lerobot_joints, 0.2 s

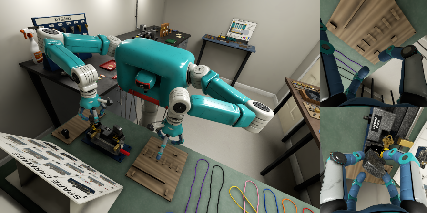R joints 96 42 -82 103 -79 82 -71, 418 -87 155, 0 0 -100, 87 -49 0, 47, tips 0 -30 123, 30 0 124, 0 30 123, -31 0 123. L joints 68 71 -52 124 -83 97 -22, 373 271 170, 1 0 -100, 0 -100 0, 27, tips 0 20 111, 95 0 110, 0 -20 111, -96 0 109. Torso joints 500. Base. Camera 750 343 661, -73 -26 -64, -43 89 14
{"right_j1.pos": 96.5, "right_j2.pos": 41.8, "right_j3.pos": -81.7, "right_j4.pos": 102.8, "right_j5.pos": -79.2, "right_j6.pos": 82.2, "right_j7.pos": -70.9, "right_grip.pos": 37, "right_thumb_x.pos": 0.0, "right_thumb_y.pos": -29.9, "right_thumb_z.pos": 122.9, "right_index_x.pos": 30.3, "right_index_y.pos": 0.0, "right_index_z.pos": 123.5, "right_middle_x.pos": 0.0, "right_middle_y.pos": 30.5, "right_middle_z.pos": 122.9, "right_ring_x.pos": -30.6, "right_ring_y.pos": 0.0, "right_ring_z.pos": 123.1, "left_j1.pos": 68.5, "left_j2.pos": 71.1, "left_j3.pos": -52.2, "left_j4.pos": 123.9, "left_j5.pos": -83.4, "left_j6.pos": 97.3, "left_j7.pos": -22.2, "left_grip.pos": 21, "left_thumb_x.pos": 0.0, "left_thumb_y.pos": 20.0, "left_thumb_z.pos": 110.8, "left_index_x.pos": 95.0, "left_index_y.pos": 0.0, "left_index_z.pos": 109.7, "left_middle_x.pos": 0.0, "left_middle_y.pos": -20.2, "left_middle_z.pos": 110.8, "left_ring_x.pos": -95.9, "left_ring_y.pos": 0.0, "left_ring_z.pos": 108.8, "t1.pos": 499.7, "forward.pos": 0.0, "left.pos": 0.0, "turn_left.pos": 0.0}

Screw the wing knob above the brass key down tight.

{"right_j1.pos": 94.8, "right_j2.pos": 41.5, "right_j3.pos": -79.5, "right_j4.pos": 102.7, "right_j5.pos": -80.3, "right_j6.pos": 84.1, "right_j7.pos": -99.2, "right_grip.pos": 37, "right_thumb_x.pos": 0.0, "right_thumb_y.pos": -29.9, "right_thumb_z.pos": 122.8, "right_index_x.pos": 31.0, "right_index_y.pos": 0.0, "right_index_z.pos": 123.4, "right_middle_x.pos": 0.0, "right_middle_y.pos": 31.1, "right_middle_z.pos": 123.1, "right_ring_x.pos": -30.4, "right_ring_y.pos": 0.0, "right_ring_z.pos": 123.1, "left_j1.pos": 68.5, "left_j2.pos": 71.1, "left_j3.pos": -52.2, "left_j4.pos": 123.9, "left_j5.pos": -83.4, "left_j6.pos": 97.3, "left_j7.pos": -22.2, "left_grip.pos": 21, "left_thumb_x.pos": 0.0, "left_thumb_y.pos": 20.0, "left_thumb_z.pos": 110.8, "left_index_x.pos": 96.6, "left_index_y.pos": 0.0, "left_index_z.pos": 108.8, "left_middle_x.pos": 0.0, "left_middle_y.pos": -20.3, "left_middle_z.pos": 110.8, "left_ring_x.pos": -95.6, "left_ring_y.pos": 0.0, "left_ring_z.pos": 109.6, "t1.pos": 499.7, "forward.pos": 0.0, "left.pos": 0.0, "turn_left.pos": 0.0}
